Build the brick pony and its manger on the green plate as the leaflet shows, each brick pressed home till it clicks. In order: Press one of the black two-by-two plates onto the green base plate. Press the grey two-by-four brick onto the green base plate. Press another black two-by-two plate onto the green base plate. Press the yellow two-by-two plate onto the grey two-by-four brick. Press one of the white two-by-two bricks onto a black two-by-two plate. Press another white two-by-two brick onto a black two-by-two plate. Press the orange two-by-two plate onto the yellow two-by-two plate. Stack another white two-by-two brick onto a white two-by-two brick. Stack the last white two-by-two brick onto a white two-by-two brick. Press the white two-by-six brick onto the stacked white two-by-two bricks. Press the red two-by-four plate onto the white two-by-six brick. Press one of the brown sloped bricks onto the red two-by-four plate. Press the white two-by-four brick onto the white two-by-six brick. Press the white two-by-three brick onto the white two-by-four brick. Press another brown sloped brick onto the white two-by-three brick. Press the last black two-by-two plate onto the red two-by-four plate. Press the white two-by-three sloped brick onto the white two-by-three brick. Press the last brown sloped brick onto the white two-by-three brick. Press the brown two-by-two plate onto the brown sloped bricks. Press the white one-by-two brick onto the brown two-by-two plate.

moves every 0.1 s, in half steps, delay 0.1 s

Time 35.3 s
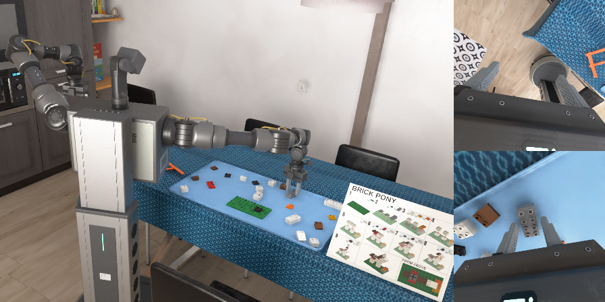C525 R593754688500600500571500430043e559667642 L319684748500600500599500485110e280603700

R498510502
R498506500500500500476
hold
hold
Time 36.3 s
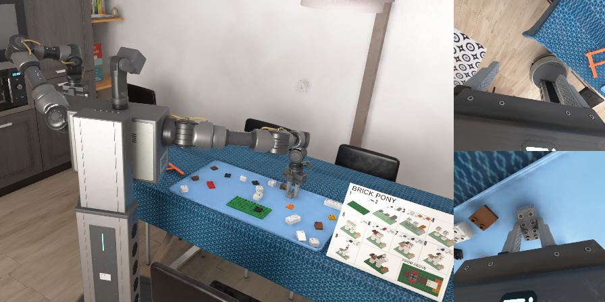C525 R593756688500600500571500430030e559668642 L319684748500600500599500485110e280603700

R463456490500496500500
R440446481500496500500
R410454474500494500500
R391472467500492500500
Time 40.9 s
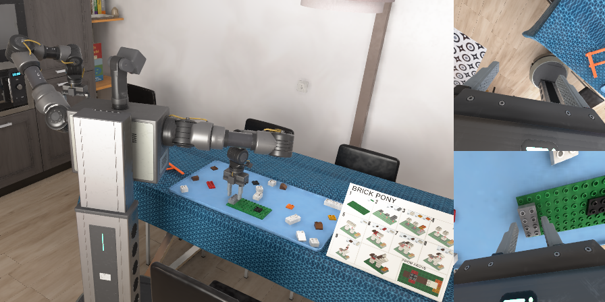C525 R521750667500600500584500445044e560664626 L319684748500600500599500485110e280603700

R497466528500494500500e501488526 Le500500500
R497484528500492500500e503488530
R499488530500494500500e501484530
R499488528500494500500e501486530 Le498496500
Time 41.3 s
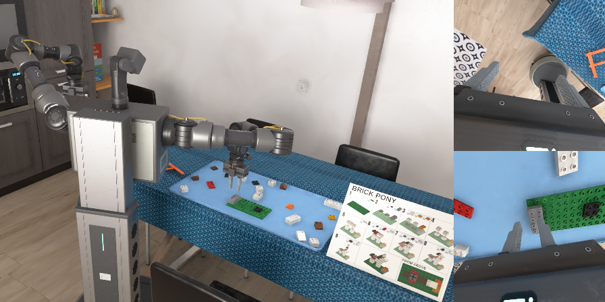C525 R520743673500600500586500450030e560662630 L319684748500600500599500485110e280603700

R499490524500494500500e501492526
R499490528500492500500e499492528 Le500500496
R493492560500486500500e495480562 Le502502498
R490496602500476500500e486462605
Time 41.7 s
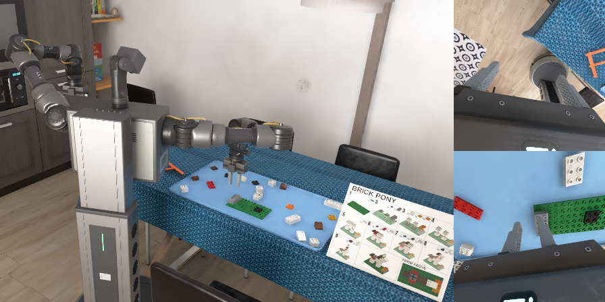C525 R520741679500600500589500454030e560660635 L319684747500600500599500485110e280602700

R491502630500470500500e478464622
R490508636500468500500e468472623
R489516634500468500500
R489524632500468500500
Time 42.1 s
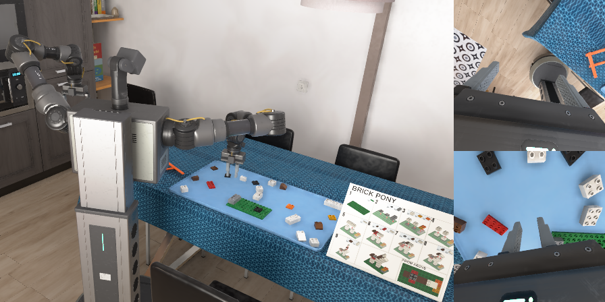C525 R518742704500600500596500473030e555653658 L319685748500600500599500485110e280603700

R489530617502472500500
R491532600502476500500
R494526570502484500500
R495518544502490500500
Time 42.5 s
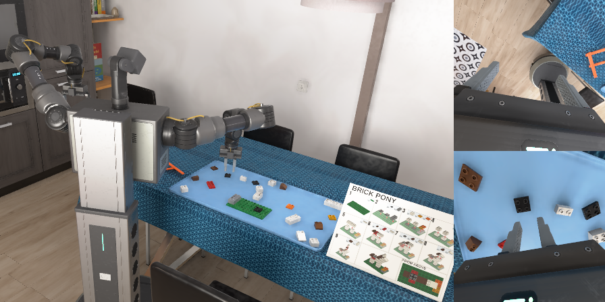C525 R516748727500600499600500492030e546654679 L319685748500600500599500485110e280602700

R498508520
R499504508
R500500502500500500500
R500500500
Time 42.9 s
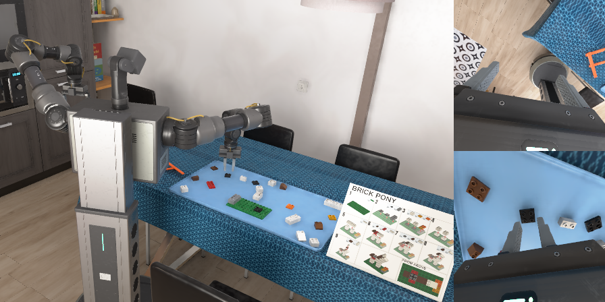C525 R515749731500600500600500495030e543656683 L319684748500600500599500485110e280602700

hold
R500500498500502500500
R498502500500508500500
R496504502500512500500
R496508502500514500500
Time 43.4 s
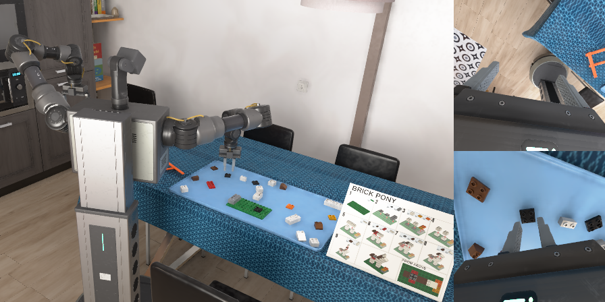C525 R515749731500600500600500493030e543656684 L319684748500600500599500485110e280602700

R496514502500514500500
R498520502500510500500
R498522500
R500522500e500508504
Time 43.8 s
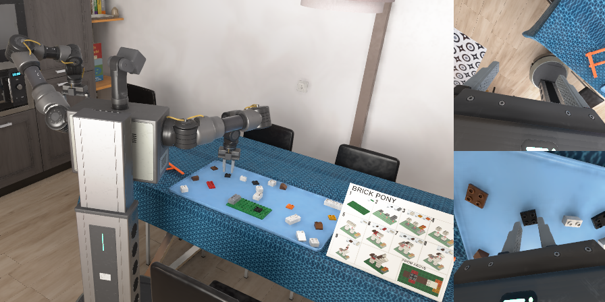C525 R514752731500600500599500484030e543658685 L319684748500600500599500485110e280602700

R500518500e500506504
R500512500e500500504
R500506500500500500483
hold
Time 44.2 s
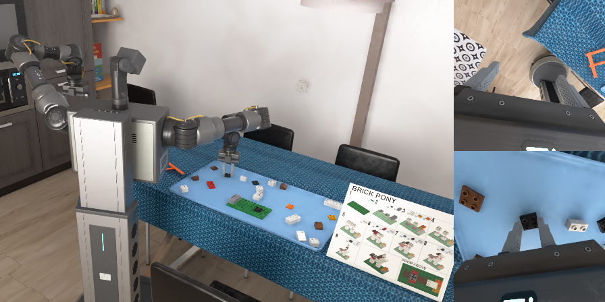C525 R514756731500600500599500483030e542659685 L319684748500600500599500485110e280602700

hold
hold
R500498498
R500494498
R501484492502502500500
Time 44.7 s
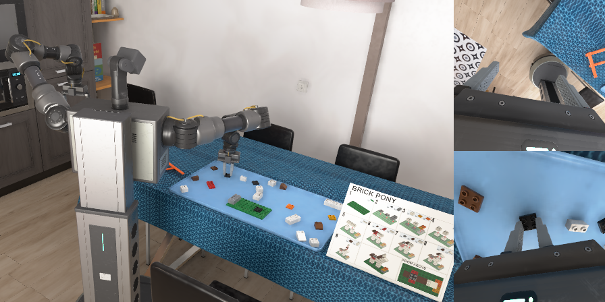C525 R514756731500600500599500483024e542659686 L319685748500600500599500485110e280602700

R505472476500504500500
R511462455500508500500
R520454430500512500500
R527452404500516500500
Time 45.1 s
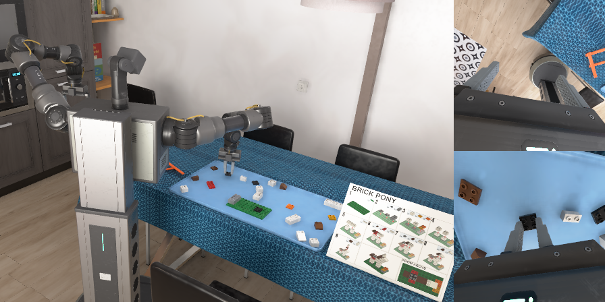C525 R515751727500600500598500481024e545656681 L319685748500600500599500485110e280602700

R532458383500518500500
R533468371498520502500
R533482367498522502500
R536490365498522500500
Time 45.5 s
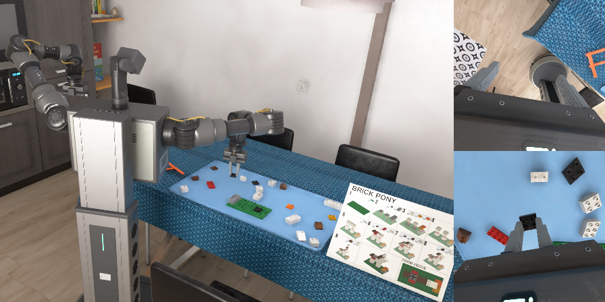C525 R522743705500600501595500469024e555654659 L319684748500600500599500485110e280602700

R536496365498522500500
R530500381498518500500
R520506418500512500500
R511508453500508500500
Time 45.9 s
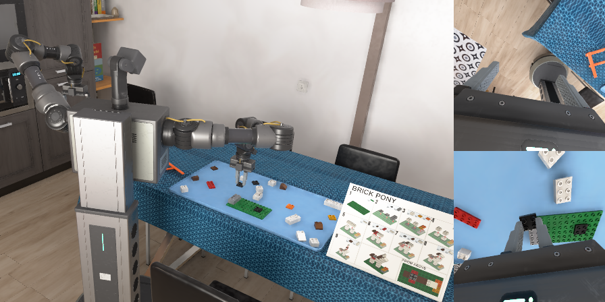C525 R529741679500600500589500455024e560659630 L319684748500600500599500485110e280602700

R508508469498506500500
R510508469498506500500
R510506465
R510506465500504500500e495500459
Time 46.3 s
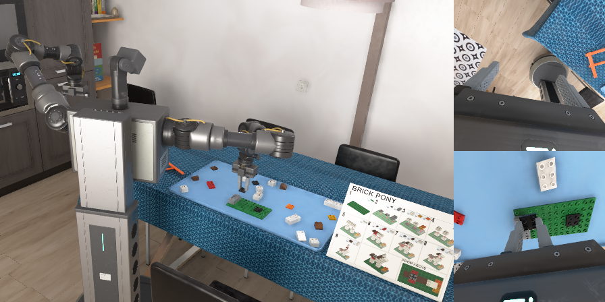C525 R531743670500600500587500451024e559662620 L319685748500600500599500485110e280602700

R508516463500506500500e493496457 Le498496500
R511536453500508500500e492494451
R513546453500508500500e491498455
R510536469
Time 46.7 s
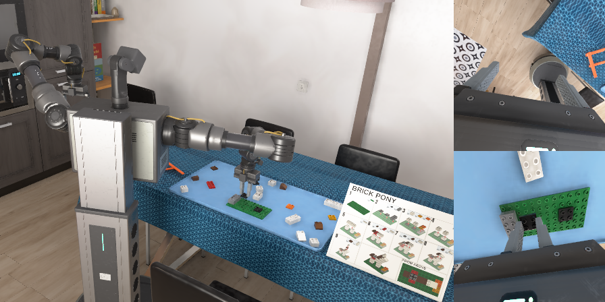C525 R533747662500600500585500447024e558662610 L319685748500600500599500485110e280602700

R504522486
R500510496
hold
hold
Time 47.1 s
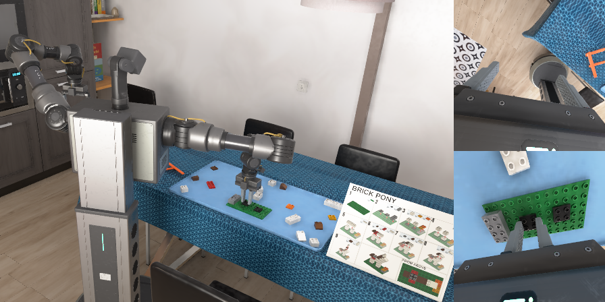C525 R535752658500600500584500445024e557661607 L319684748500600500599500485110e280602700

hold
R500504502
R500506502500502500500
R500508502
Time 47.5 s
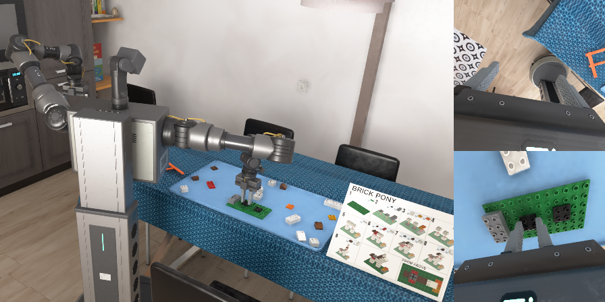C525 R535752658500600500584500445024e557661607 L319684747500600500599500485110e280602700

R500510500
R500514500
R500518500
R500518500
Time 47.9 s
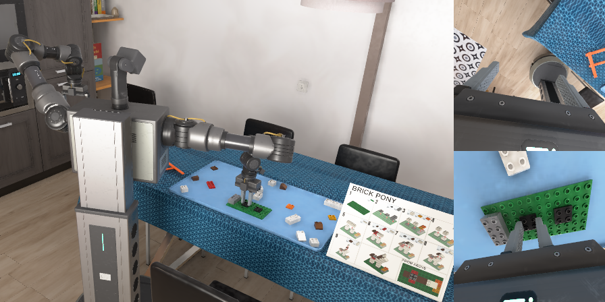C525 R535754658500600500583500445024e557661608 L319684748500600500599500485110e280602700

hold
R500508500
R500504500
R500502500
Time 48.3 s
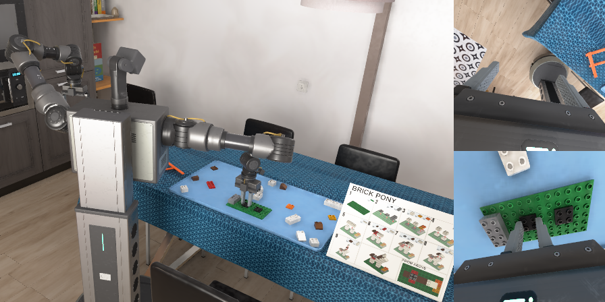C525 R535755658501600500583500445024e557661608 L319685747500600500599500485110e280602700

hold
hold
R500502500500500500513
hold
hold
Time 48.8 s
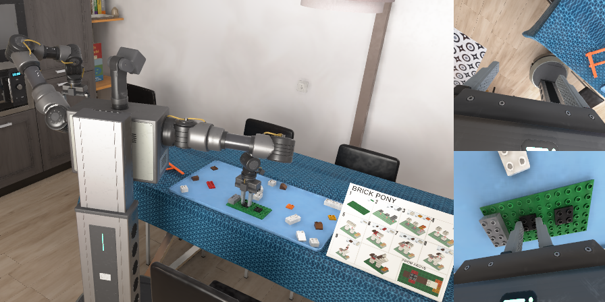C525 R535755658500600500583500445024e557661608 L319684748500600500599500485110e280602700

hold
R500494500500500500508
R500484500
R514476504502506498500
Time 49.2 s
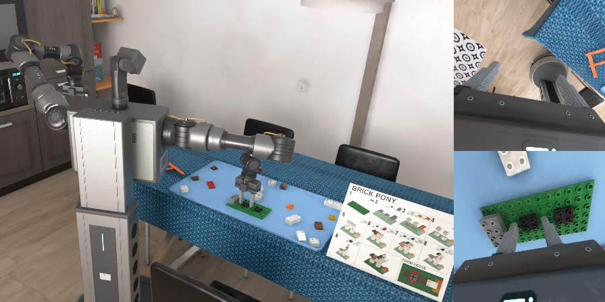C525 R535755658500600500583500445045e557661608 L319684748500600500599500485110e280602700

R539474509507518495500
R567478516511532489500
R588480520514540485500
R596484521516544484500
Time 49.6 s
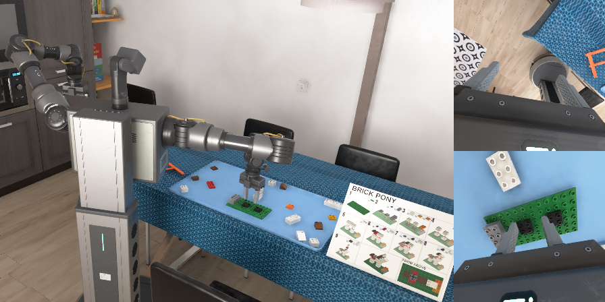C525 R542750660504600504576499435045e556661603 L319684748500600500599500485110e280602700

R600486522516546482500
R600490522512548479500
R600492522511546477500
R600496522509546477500
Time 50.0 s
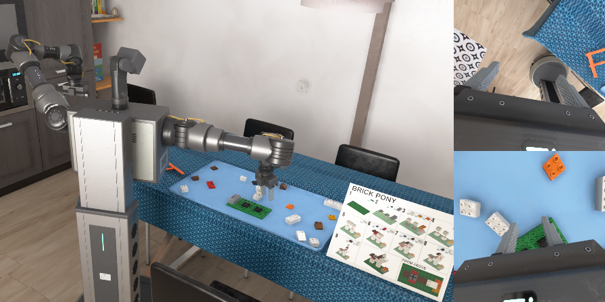C525 R562747664518598510552499414045e555660600 L319684747500600500599500485110e280602700

R601498518509546477500
R603498518507546477500
R603496516505546476500
R601498516501548474500
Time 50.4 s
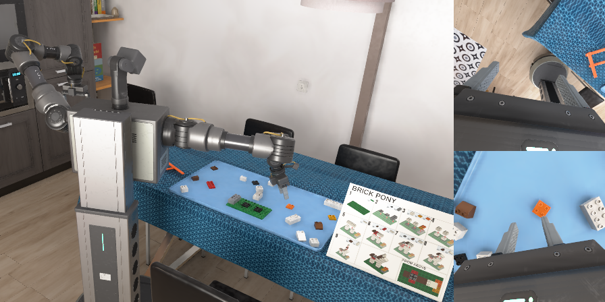C525 R582746668536593507521499402045e557660607 L319684748500600500599500485110e280602700

R599498515499548474500
R599498517499546474500
R599498515497546475500
R597500513495546477500e506514607
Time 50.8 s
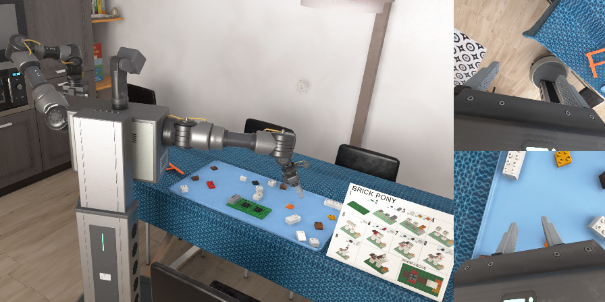C525 R603746672551586493488499401045e560662621 L319684748500600500599500485110e280602700

R597500513491548477500
R589498512491542477500
R573500510490536481500
R561500509494530483500
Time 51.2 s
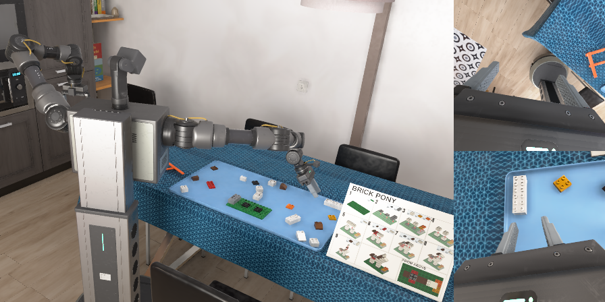C525 R622746674558576472457499410045e559666645 L319684748500600500599500485110e280602700

R538504506495520489500
R516506504
R504506502
hold
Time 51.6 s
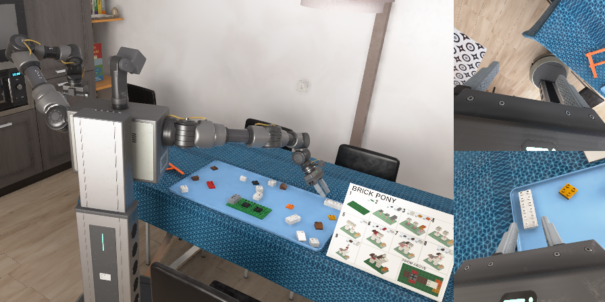C525 R631747675558571460444500417045e553672662 L319685748500600500599500485110e280602700

hold
hold
R502506498500500500496
R507512495
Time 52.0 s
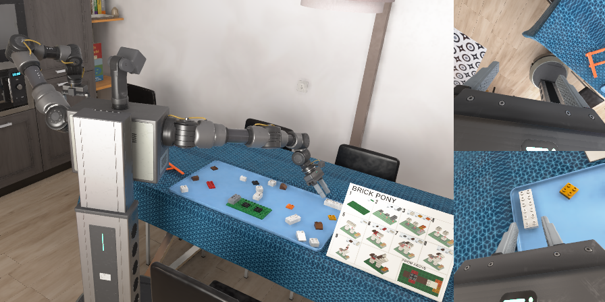C525 R631747676558571460444500417045e553672663 L319684748500600500599500485110e280602700

R515524490
R522534486500498500500
R522534486
R515522490
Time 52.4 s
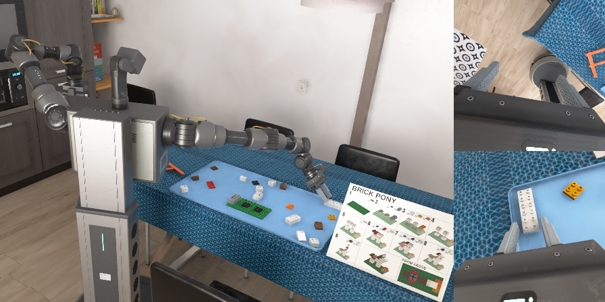C525 R634753673559571461445500417041e552676665 L319684748500600500599500485110e280602700

R509512493
R507506495502500500478
hold
hold
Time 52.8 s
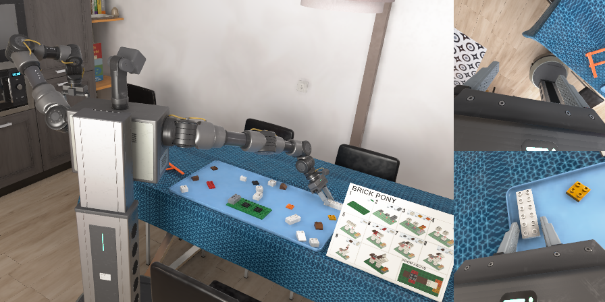C525 R637755672558571461445500417040e549681668 L319684748500600500599500485110e280602700

hold
hold
R500490500
R496482502
R473476505
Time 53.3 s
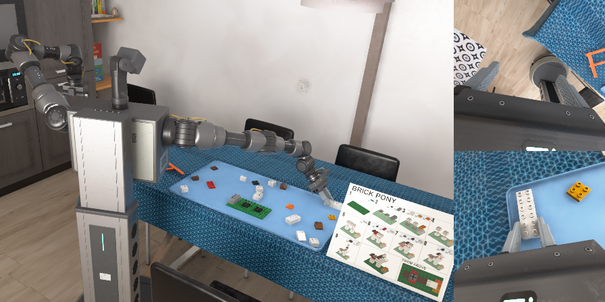C525 R637755672558571461445500417030e550680667 L319685748500600500599500485110e280602700

R447476510
R426478516
R415484518498502500500
R413490522
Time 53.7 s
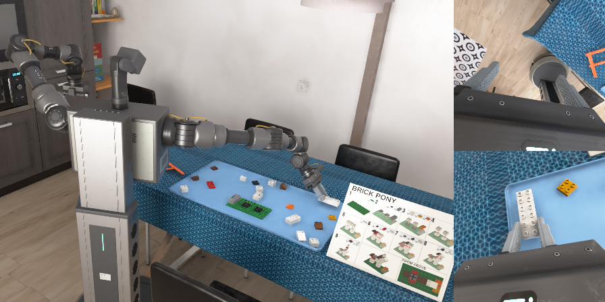C525 R627750674559571462445501417030e555672658 L319684747500600500599500485110e280602700

R413496524e502482502
R419500521e498468518
R424502517e494458532
R426502516e489458543
